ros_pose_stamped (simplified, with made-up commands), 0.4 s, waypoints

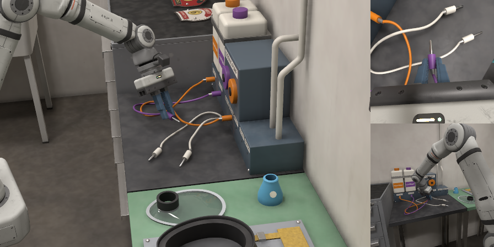R 605 -50 869, 13 -47 -87, -96 -28 1, 14. Base. Camera 9 -1464 1677, 37 80 -48, 90 -44 -4
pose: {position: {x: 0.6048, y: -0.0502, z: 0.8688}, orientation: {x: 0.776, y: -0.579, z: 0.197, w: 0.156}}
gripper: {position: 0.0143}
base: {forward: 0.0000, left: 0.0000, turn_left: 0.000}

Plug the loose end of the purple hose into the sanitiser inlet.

pose: {position: {x: 0.6617, y: -0.0483, z: 0.8713}, orientation: {x: 0.885, y: -0.377, z: 0.247, w: 0.111}}
gripper: {position: 0.0000}
base: {forward: -0.0001, left: 0.0000, turn_left: 0.000}
